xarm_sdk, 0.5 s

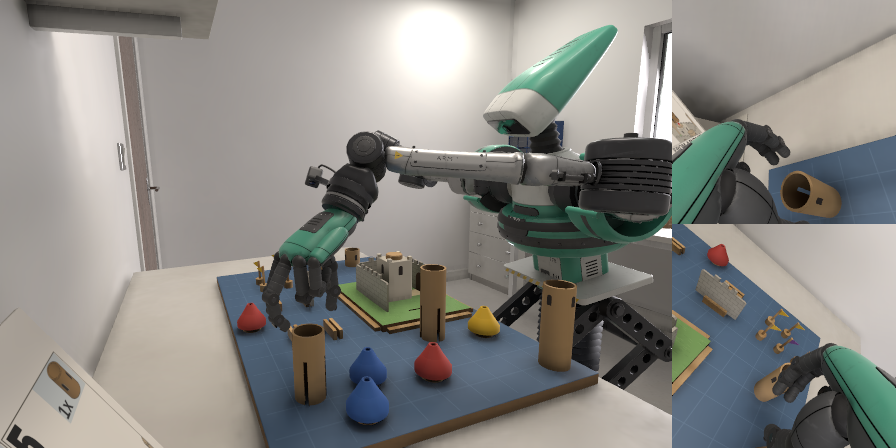R 488 -205 173, 0 -1 -100, 99 16 0, 29, tips 15 25 124, 24 69 126, 7 69 125, -10 40 66, -22 39 60. L 692 327 141, -1 0 -100, -88 -47 1, 67, tips 15 -6 124, 24 -88 125, 6 -88 125, -10 -40 66, -21 -39 60. Base. Camera 753 832 347, -20 -96 -18, -98 21 -3
right.set_servo_cartesian([487.5, -205.4, 173.2, -179.8, 0.5, 99.4])
right.set_gripper_position(260)
right.move_thumb(14.6, 24.7, 124.3)
right.move_index(23.6, 68.7, 125.7)
right.move_middle(6.6, 69.3, 125.1)
right.move_ring(-9.9, 40.1, 65.8)
right.move_little(-21.6, 39.2, 59.6)
left.set_servo_cartesian([691.5, 326.7, 141.3, 179.4, 0.1, -62.2])
left.set_gripper_position(590)
left.move_thumb(14.5, -5.9, 124.3)
left.move_index(23.6, -87.5, 125.4)
left.move_middle(6.2, -87.6, 125.0)
left.move_ring(-9.8, -40.3, 65.9)
left.move_little(-21.3, -38.9, 59.8)
base.move(0.0, 0.0, 0.0)

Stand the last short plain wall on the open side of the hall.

right.set_servo_cartesian([487.3, -205.7, 173.3, -179.8, 0.4, 99.4])
right.set_gripper_position(257)
right.move_thumb(14.7, 24.7, 124.3)
right.move_middle(6.6, 68.7, 125.1)
right.move_ring(-9.9, 40.1, 65.6)
right.move_little(-21.4, 39.1, 59.7)
left.set_servo_cartesian([695.3, 331.5, 138.4, 179.8, 0.0, -61.8])
left.set_gripper_position(589)
left.move_thumb(14.6, -6.8, 124.3)
left.move_index(23.6, -87.3, 125.3)
left.move_middle(6.2, -87.1, 125.0)
left.move_ring(-10.0, -40.5, 65.2)
left.move_little(-20.9, -39.3, 59.2)
base.move(0.0, -0.2, 0.0)
